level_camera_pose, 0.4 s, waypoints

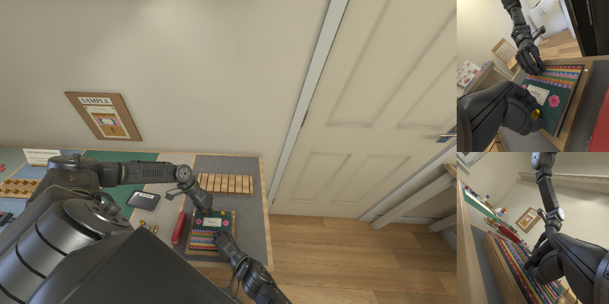R -52 701 214, -43 76 48, -51 -65 57, 0, tips 8 36 101, 17 37 104, 3 43 106, -10 42 102, -23 40 92. L -101 689 323, -1 100 0, -85 -1 52, 18, tips 13 -24 105, 20 -54 105, 5 -54 105, -8 -34 51, -19 -34 46. Base. Head 33 46. Camera 739, 0 72 69, 100 0 0
R487675303457576548449435557000t500500500i500500500m500500500r500500500l500500500 L475672331499600500415499552018t500500500i500500500m500500500r500500500l500500500 B500500500 E500500

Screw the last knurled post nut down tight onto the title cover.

R487676303458577548449436557000t501500501i500499499m500495498l500499499 L475672331500600500401500483022t500502500i500497500m500497500r500500501l501500501
